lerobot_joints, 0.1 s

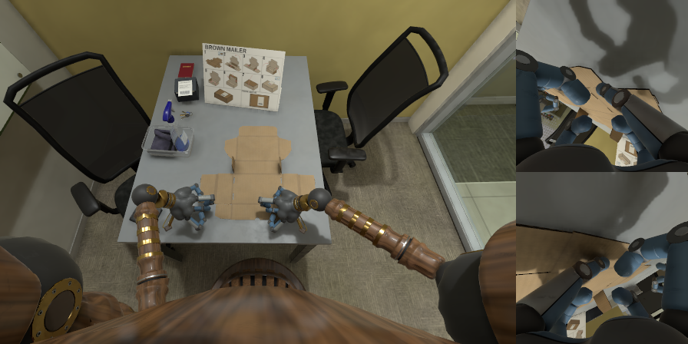R joints 86 38 -136 102 52 -44 -43, 430 -41 14, 12 59 -80, 16 78 60, 11, tips 0 4 176, 35 0 132, 0 34 132, -34 0 132. L joints -1 -15 20 103 42 -92 -96, 427 226 35, 13 -59 -80, -17 78 -60, 15, tips 0 0 179, 34 0 132, 0 -35 132, -34 0 132. Torso joints 530. Base. Head 1 62. Camera 97 1 1005, 47 1 -88, 2 -100 0
{"right_j1.pos": 85.7, "right_j2.pos": 38.0, "right_j3.pos": -135.9, "right_j4.pos": 101.9, "right_j5.pos": 51.6, "right_j6.pos": -43.6, "right_j7.pos": -42.9, "right_grip.pos": 6, "right_thumb_x.pos": 0.0, "right_thumb_y.pos": 3.7, "right_thumb_z.pos": 176.5, "right_index_x.pos": 34.6, "right_index_y.pos": 0.2, "right_index_z.pos": 132.1, "right_middle_x.pos": -0.1, "right_middle_y.pos": 34.5, "right_middle_z.pos": 132.0, "right_ring_x.pos": -34.3, "right_ring_y.pos": 0.1, "right_ring_z.pos": 132.0, "left_j1.pos": -0.7, "left_j2.pos": -15.2, "left_j3.pos": 19.9, "left_j4.pos": 102.6, "left_j5.pos": 41.9, "left_j6.pos": -92.3, "left_j7.pos": -96.0, "left_grip.pos": 8, "left_thumb_x.pos": 0.0, "left_thumb_y.pos": 0.1, "left_thumb_z.pos": 178.9, "left_index_x.pos": 34.0, "left_index_y.pos": 0.0, "left_index_z.pos": 132.0, "left_middle_x.pos": 0.1, "left_middle_y.pos": -34.7, "left_middle_z.pos": 132.2, "left_ring_x.pos": -34.0, "left_ring_y.pos": -0.1, "left_ring_z.pos": 132.0, "t1.pos": 529.6, "forward.pos": 0.0, "left.pos": 0.0, "turn_left.pos": 0.0, "pan.pos": 1.0, "tilt.pos": 62.1}

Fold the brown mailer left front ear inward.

{"right_j1.pos": 85.6, "right_j2.pos": 37.9, "right_j3.pos": -135.9, "right_j4.pos": 101.7, "right_j5.pos": 51.4, "right_j6.pos": -43.6, "right_j7.pos": -42.9, "right_grip.pos": 11, "right_thumb_x.pos": 0.0, "right_thumb_y.pos": -7.3, "right_thumb_z.pos": 182.5, "right_index_x.pos": 34.7, "right_index_y.pos": 0.2, "right_index_z.pos": 132.0, "right_middle_x.pos": 0.0, "right_middle_y.pos": 34.6, "right_middle_z.pos": 132.6, "right_ring_x.pos": -34.4, "right_ring_y.pos": 0.1, "right_ring_z.pos": 131.9, "left_j1.pos": -1.2, "left_j2.pos": -15.4, "left_j3.pos": 18.5, "left_j4.pos": 100.2, "left_j5.pos": 41.6, "left_j6.pos": -89.1, "left_j7.pos": -96.3, "left_grip.pos": 8, "left_thumb_x.pos": 0.0, "left_thumb_y.pos": 0.9, "left_thumb_z.pos": 179.0, "left_index_x.pos": 34.1, "left_index_y.pos": 0.0, "left_index_z.pos": 132.0, "left_middle_x.pos": 0.1, "left_middle_y.pos": -34.6, "left_middle_z.pos": 132.0, "left_ring_x.pos": -34.1, "left_ring_y.pos": -0.1, "left_ring_z.pos": 132.0, "t1.pos": 529.4, "forward.pos": 0.0, "left.pos": 0.0, "turn_left.pos": 0.0, "pan.pos": 1.1, "tilt.pos": 62.1}
